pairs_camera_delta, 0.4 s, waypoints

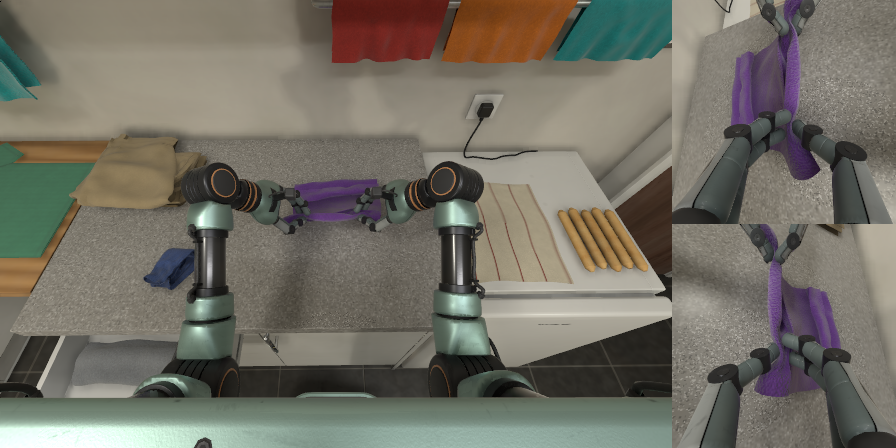R 63 -27 696, -60 17 78, -1 -98 20, 4, tips 0 -12 146, 12 6 147, -12 12 146. L -80 -26 694, 55 16 82, 0 98 -19, 2, tips 0 17 145, 12 0 147, -12 -5 146. Base. Head 0 56. Camera 829, 0 -56 -83

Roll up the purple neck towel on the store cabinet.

R: position x=+0 y=-17 z=-38 rotation rx=+4.9 ry=-2.0 rz=+0.2 grip=-4 thumb thumb_x=+0 thumb_y=+10 thumb_z=-4 index index_x=+0 index_y=-8 index_z=-4 middle middle_x=+0 middle_y=-6 middle_z=-2 | L: position x=+0 y=-17 z=-37 rotation rx=+4.6 ry=+2.0 rz=-0.3 grip=-2 thumb thumb_x=+0 thumb_y=-7 thumb_z=-2 index index_x=+0 index_y=+6 index_z=-3 middle middle_x=+0 middle_y=+4 middle_z=-2 | base forward=+0 left=+0 turn_left=+0.0
